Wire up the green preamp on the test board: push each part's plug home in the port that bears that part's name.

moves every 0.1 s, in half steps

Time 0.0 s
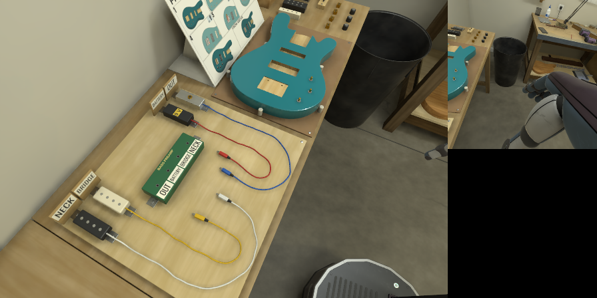C559 R591593311467590529575507565081t513490603i518589604m503590605r489590602l476588586e636513303

R499500497
B504500500
B514498500
B529497500
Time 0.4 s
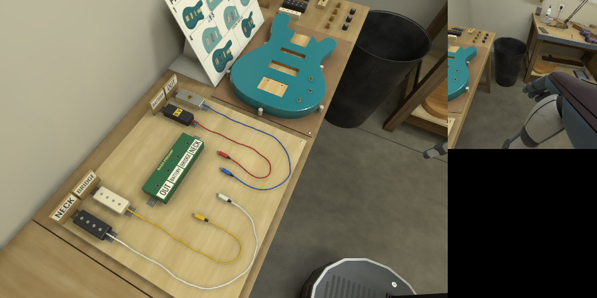C559 R590592312467590529575507565081t513490603i518589604m503590605r489590602l476588586e634513304

B542495499
B552495499
B558494499
B560494500
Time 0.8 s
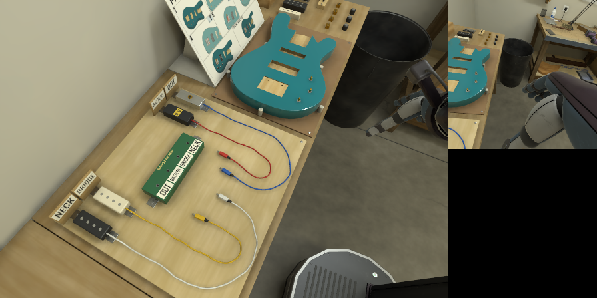C559 R568593324467590529576507565081t513490603i518589604m503590605r489590602l476588586e616513314

B558493500
B552494499
B543495499
B530497500
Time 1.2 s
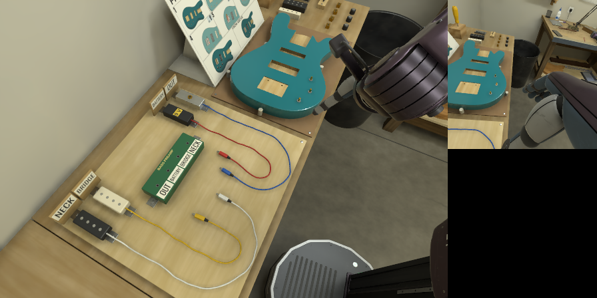C559 R549593334468590529576507565081t513490603i518589604m503590605r489590602l476588586e596513325

B517498500
hold
hold
hold
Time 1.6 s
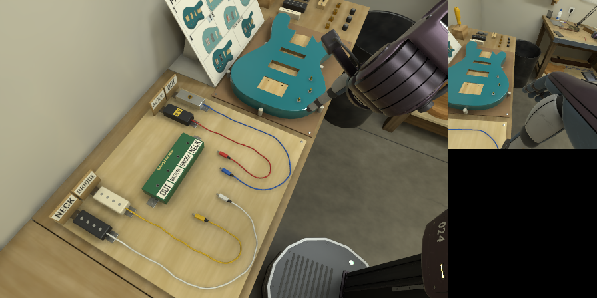C559 R549593335467590529576507565081t513490603i518589604m503590605r489590602l476588586e593513326

hold
hold
hold
hold
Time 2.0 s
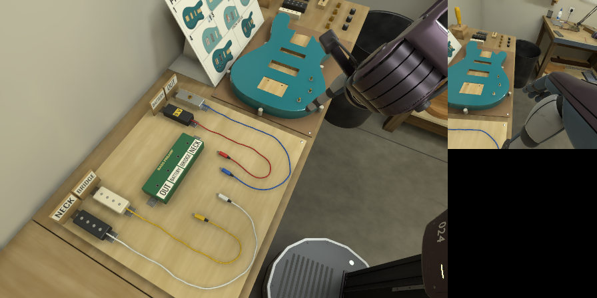C559 R548593335467590529576507565081t513490603i518589604m503590605r489590602l476588586e593513327

hold
hold
Ri499500500m500494500r500499500
Ri497500500m500472495r500483501l501493503
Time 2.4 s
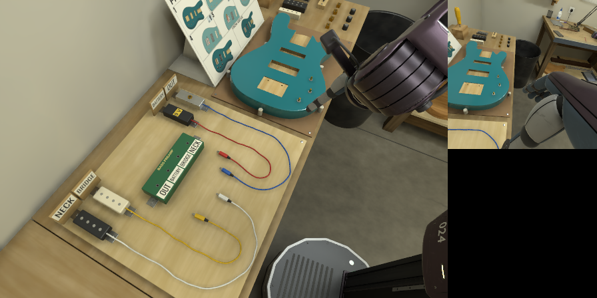C559 R548593335467590529576507565081t513490603i517589604m503586605r489589602l476588586e593513327

Ri496500500m501453477r501456489l503469505
Ri496500500m502456463r502446464l506449489
Rm502475466r502463455l505453465
Rm501492480r501486465l504475460
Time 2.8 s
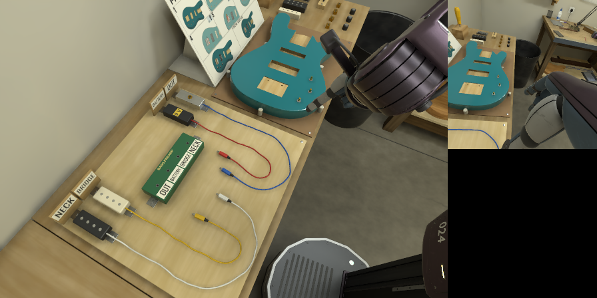C559 R548593335467590529576507565061t513490603i513588604m505538569r491534565l483533567e593513327

Rm500498493l501496474
Rm500499495r500500496l500500493
R498502496t500505501i500495501r500500498l500501497
R492508497t500510499i500489496l500500498
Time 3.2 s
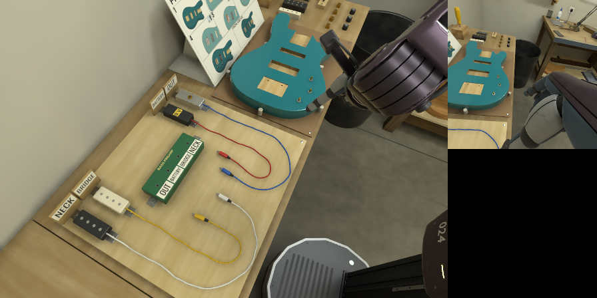C559 R548593335467590529576507565056t513492604i513584605m505537563r491534556l482533551e593513327

R486516495t500512495i500488492
R489514495t500513489i500491489
Rt500511488i500492489
Rt500512491i500490493
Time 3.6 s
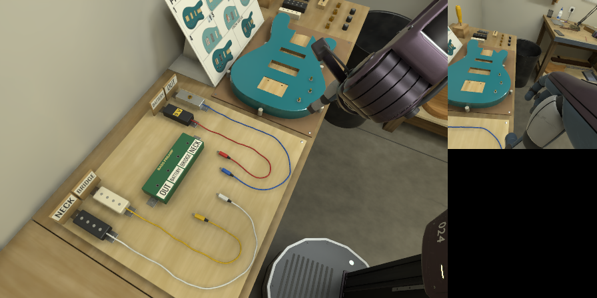C559 R546595335467590529576507565032t513508594i513570594m505536562r491534556l482533550e589514326

Rt501511495i501490496
Rt501510498i501491499
Rt501504499i501495500
Ri501495500
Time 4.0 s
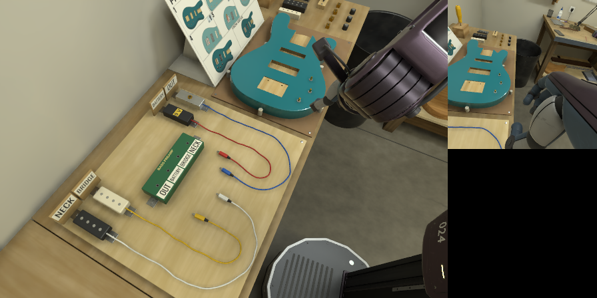C559 R546595335467590529576507565018t514518590i514560592m505536562r491534556l482533550e590514326

R498498496
Rt500501500
Rt500503500i500499500
Rt500504500
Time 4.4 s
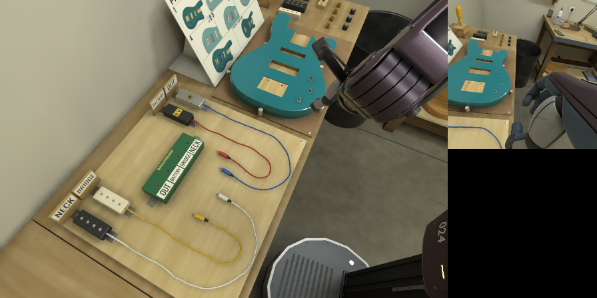C559 R546595334467590529576507565015t514519590i515557591m505536562r491534556l482533550e589514326

Rt500504499i500495498m500500499r500500499
Rt500502500i499500500m500501500r500500499
R498500496t500504499i500495499m500500499
R496506492497500501500t500500501i500502501m500500501r500500501
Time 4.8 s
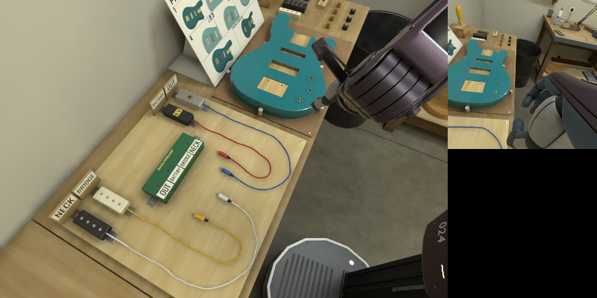C559 R546595334467590529576507565010t514523590i515554591m505537562r491533555l482533550e589514326

R491516484492498502500
R485528476484498502500
R480540465476498503500e474522531
R475550454469498503500e468530541
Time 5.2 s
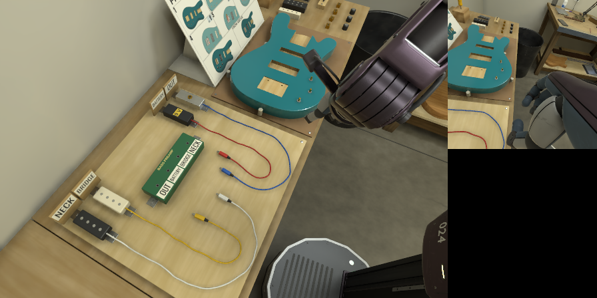C559 R543601329466592518575516564012t514522591i515557591m505536563r491533556l482533550e586516329

R473558443461500505500e462538549
R471564432453502505500e457546553
R472564421446506505500e455558559
R469564409441510506500e455570564
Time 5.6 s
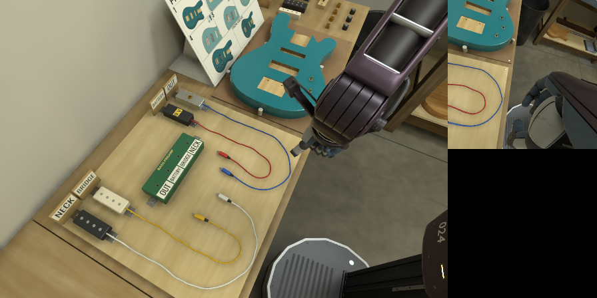C559 R537614315463592489576537554012t514522591i515557591m505536563r491533556l482533550e577525338

R469560402433516506500e456582569
R469552399429522505500e460594570
R467542398424530502500e466604571
R465530402423538499500e473616569
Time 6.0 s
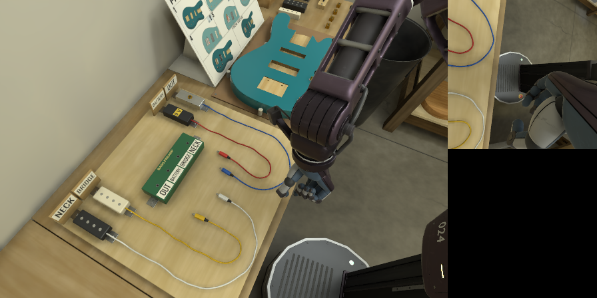C559 R531623294456578455581556518012t514522591i515557591m505536563r491533556l482533550e569542351

R458518412420546497500e484622566
R452510429420554494500e496632563
R443504452422560491500e512636561
R435504475422568486500e523634552
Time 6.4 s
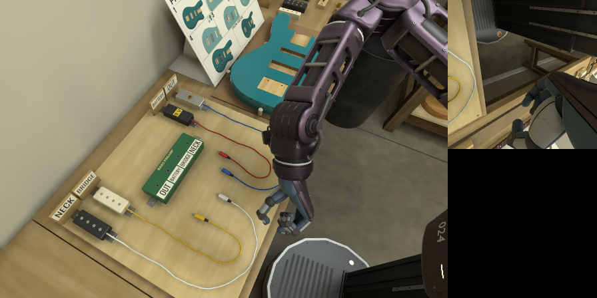C559 R520624281440552440579546460012t514522591i515557592m505536563r491533556l482533550e567566363

R423506499422572486500e531624540
R422510515435566490500e527588528
R426514527453554498500e512548511
R430520532473546501500e501516503
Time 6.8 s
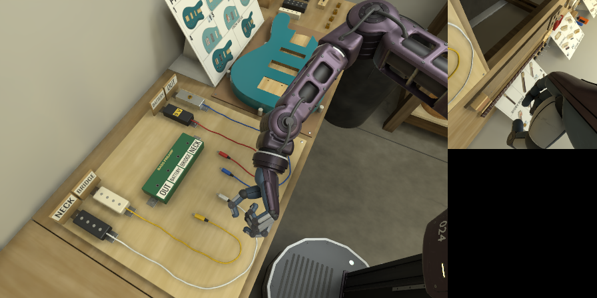C559 R505626285419534452556517419012t514522591i515557592m505536563r491533556l482533550e571583368

R430526540483550500500e500520500
R432526551482564498500e509540504
R447526561476574489500e530566513
R468530573475578480500
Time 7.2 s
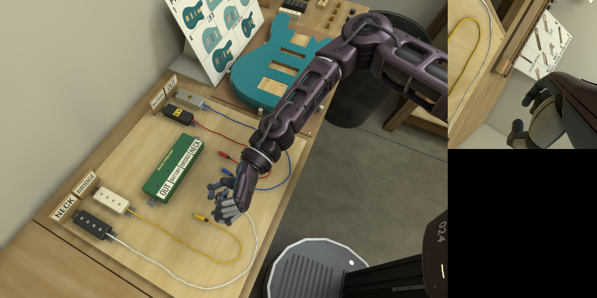C559 R492631297407535485517503401012t514522591i515557592m505536563r491533556l482533550e573590369

R489536577476574474500
R507540579482566473500e557574512
R521546577487558469500e557564509
R530550573491550467500e553552507
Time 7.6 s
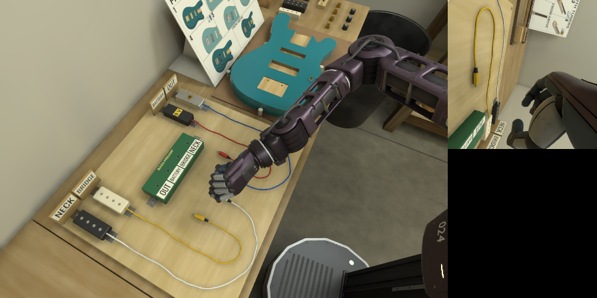C559 R494640314417553519473492404012t514522591i515557592m505536563r491533556l482533550e583604371

R537548563494542469500e548544504
R539544553497534472500e542536502
R539536543498526474500e537524503
R531528533499520480500e528516502
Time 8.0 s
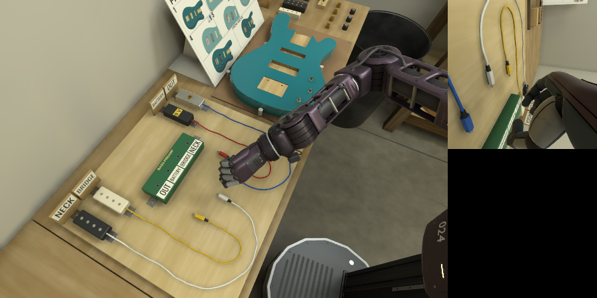C559 R502649325434567534452497412012t514522591i515557592m505536563r491533556l482533550e591611372

R524520521500514486500e521512502
R514512512501508491500
R507506504
hold
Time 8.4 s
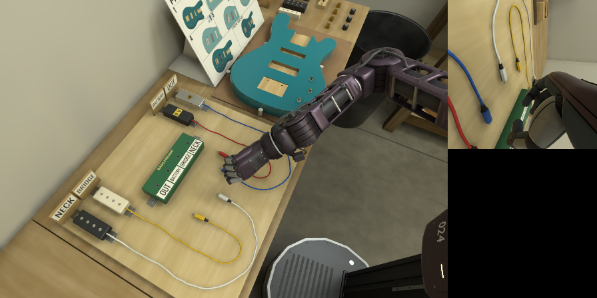C559 R505652328440571537448500415012t514522591i515557592m505536563r491533556l482533550e594613372

hold
hold
R497512501500502500500
R496530507
R492550512500504500500
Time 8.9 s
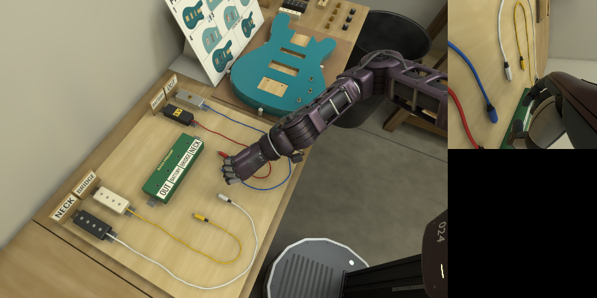C559 R504655329440571538447500415012t514522591i515557592m505536563r491533556l482533550e594614372

R492560512
R496550507
R499534502
hold
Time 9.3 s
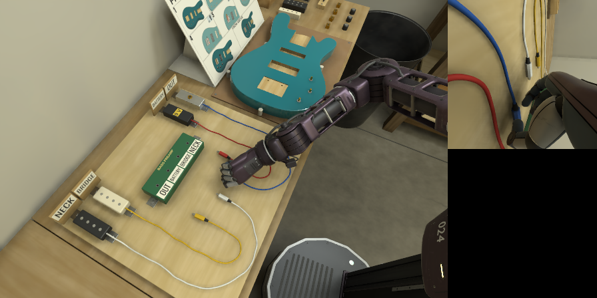C559 R503664330441571538446500416012t514522591i515557592m505536563r491533556l482533550e595618370

R501506498
hold
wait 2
R499500497
R499502497
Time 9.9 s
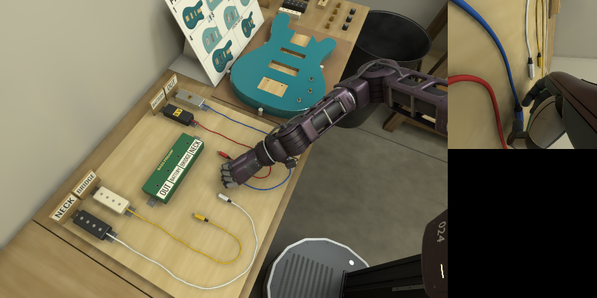C559 R503665330441571538446500416012t514522591i515557592m505536563r491533556l482533550e595619370

R499506497
R499506497
R499506497
R501506498
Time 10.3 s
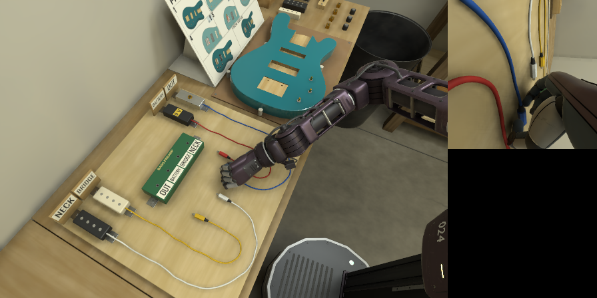C559 R503666330440571538446500416012t514522591i515557591m505536563r491533556l482533550e595620369

R501508498
R501498498
hold
hold
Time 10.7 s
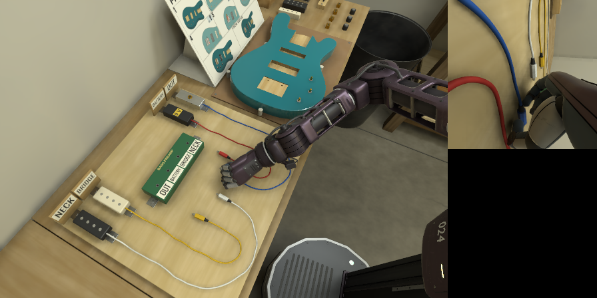C559 R503666330441571538446500416012t514522591i515557592m505536563r491533556l482533550e595620369

R499500497
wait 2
R501502498t500505500i500495500
hold
R500504500t501505500
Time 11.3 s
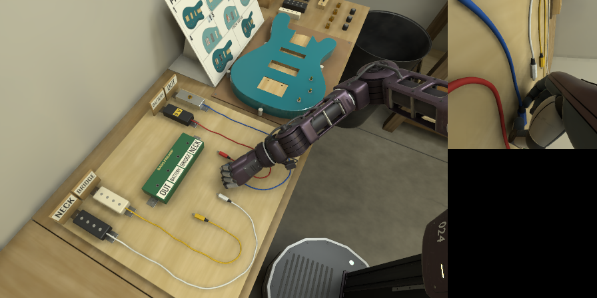C559 R503666330440571538446500416007t514526591i515554592m505536563r491533556l482533550e595620369

Ri501495500
Ri501495500
hold
R500504500t500502500i500495500
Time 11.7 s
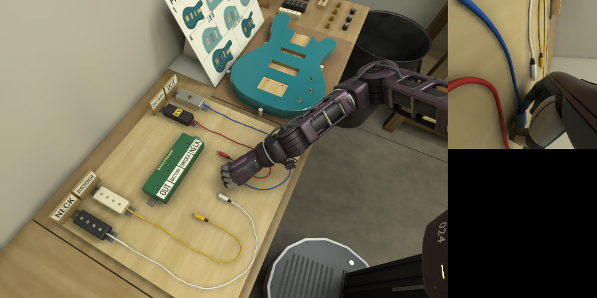C559 R503666330440571538446500416003t514527591i515550592m505536563r491533556l482533550e595620369

Ri500499500
R500504500t500500499i500498499r500500499
Rt501504497i501495497m500500498r500500498l500500499
Rt502508496i502491495m500500497r500500497l501500498
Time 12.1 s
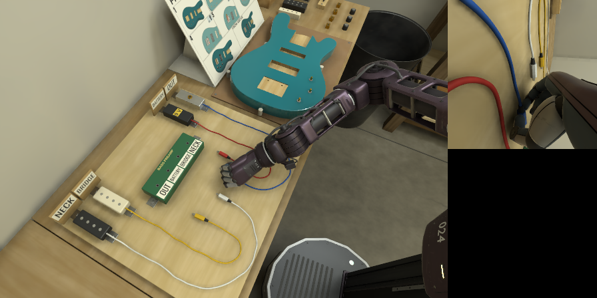C559 R503666330440571538446500416002t514528590i515549591m505536562r491533555l482533549e595620369

R501502498t502509496i502491495
R504494498i502490496m500500497r500500497l501501498
R509484494497502501500t501509496m500500497l501500498
R518460488492506502500t501508496i501492496r500500498
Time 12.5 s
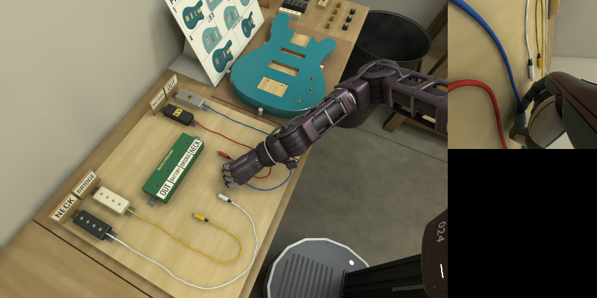C559 R504664330441571538445499416002t515528590i517548592m505537558r492533552l483533547e595619370

R528440480483514500500t500505498i500495497m500500497r500500498l500500498
R540424474469524499500t500504499i499496498r500500498l500500498
R543418469456534497500i500496498m500500497r500500498
R535416473449540497500t501505497i501495497r500501498l500501498
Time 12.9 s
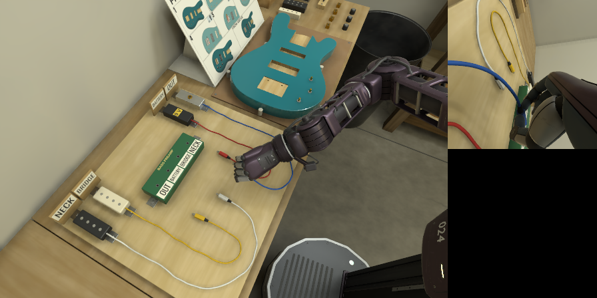C559 R512650325448580530431482430002t514528591i515549592m505537555r492533550l482533545e600618371

R517414478446544498500t501506497i501494497m500501498
R490412486443544498500t501507496i501493496
R470412492443544498500t501506497i501494497m500501499r500501499l500501499
R452418496443544498500t501507496i501493496
